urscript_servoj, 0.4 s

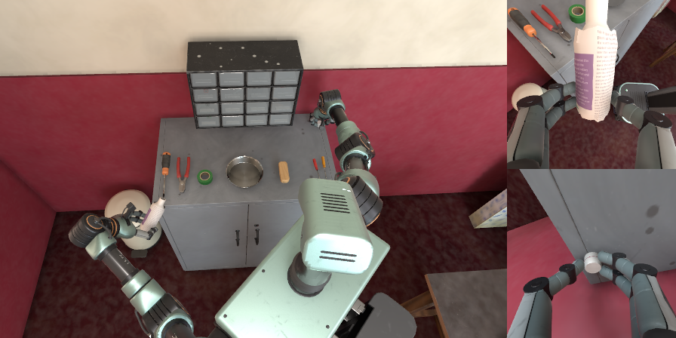R joints 23 54 38 -138 62 111, 430 -781 22, 16 -28 -95, 87 50 0, 18, tips 0 -18 145, 12 17 146, -12 18 146. L joints 33 -4 77 -144 107 -166, 570 65 123, -4 -61 -79, -100 2 4, 41, tips 0 32 145, 12 -26 146, -12 -25 146. Torso joints 835. Camera 35 195 1167, 33 -43 -84, -76 -65 3
servoj([0.4100, 0.9423, 0.6546, -2.4076, 1.0772, 1.9460]) # right
rq_move(218) # right
set_thumb([0.000, -0.018, 0.145]) # right
set_index([0.012, 0.017, 0.146]) # right
set_middle([-0.012, 0.018, 0.146]) # right
servoj([0.5767, -0.0688, 1.3356, -2.5122, 1.8685, -2.9042]) # left
rq_move(173) # left
set_thumb([0.000, 0.032, 0.145]) # left
set_index([0.012, -0.026, 0.146]) # left
set_middle([-0.012, -0.025, 0.146]) # left
set_torso([0.835])

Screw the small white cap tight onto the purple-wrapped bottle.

servoj([0.3860, 0.9570, 0.6973, -2.3309, 1.2518, 1.9415]) # right
rq_move(249) # right
set_thumb([0.000, -0.014, 0.143]) # right
set_index([0.012, 0.015, 0.146]) # right
set_middle([-0.012, 0.013, 0.144]) # right
servoj([0.5782, -0.0689, 1.3324, -2.5124, 1.8672, -2.9048]) # left
rq_move(203) # left
set_thumb([0.000, 0.001, 0.134]) # left
set_index([0.012, -0.001, 0.137]) # left
set_middle([-0.012, 0.000, 0.136]) # left
